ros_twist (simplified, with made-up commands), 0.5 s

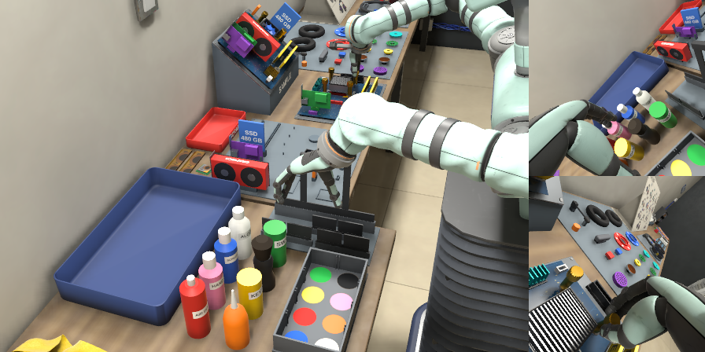R 527 -463 62, 0 0 -100, 14 -99 0, 11, tips 13 27 105, 20 50 104, 5 52 105. L 425 407 234, -6 0 -100, -100 -1 6, 81, tips 13 10 103, 18 -89 104, 3 -90 105. Base. Camera 216 1151 841, 30 -76 -58, -94 -34 -4

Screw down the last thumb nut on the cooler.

right_twist: {linear: {x: -0.001, y: 0.003, z: 0.000}, angular: {x: 0.01, y: 0.00, z: 1.17}}
right_gripper: {position: 0.020}
right_thumb: {thumb_x: 0.000, thumb_y: -0.019, thumb_z: 0.003}
right_index: {index_x: 0.001, index_y: 0.011, index_z: 0.000}
right_middle: {middle_x: 0.000, middle_y: 0.016, middle_z: 0.002}
left_twist: {linear: {x: -0.001, y: -0.001, z: 0.001}, angular: {x: 0.00, y: 0.00, z: 0.00}}
left_gripper: {position: 0.081}
left_thumb: {thumb_x: 0.000, thumb_y: 0.000, thumb_z: 0.000}
left_index: {index_x: 0.000, index_y: 0.000, index_z: 0.000}
left_middle: {middle_x: 0.000, middle_y: 0.000, middle_z: 0.000}
cmd_vel: {linear: {x: 0.000, y: 0.000}, angular: {z: -0.002}}
